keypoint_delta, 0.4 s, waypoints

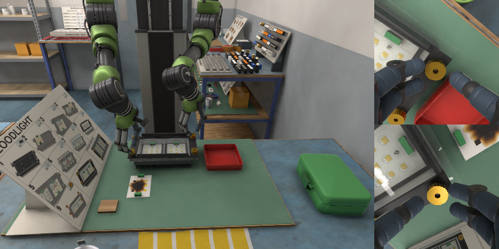R -192 486 689, 0 100 -1, -39 -1 -92, 26, tips 0 -22 145, 12 21 146, -12 21 146. L 28 484 800, 0 100 0, 84 0 55, 26, tips 0 22 145, 12 -21 146, -12 -21 147. Base. Camera 1347, 1 50 87, 100 -1 0

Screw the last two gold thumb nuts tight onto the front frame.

R500499499454500496546500507t500500500i500500500m500500500 L500501499458499518540500485t500500500i500500500m500500500 B500500500
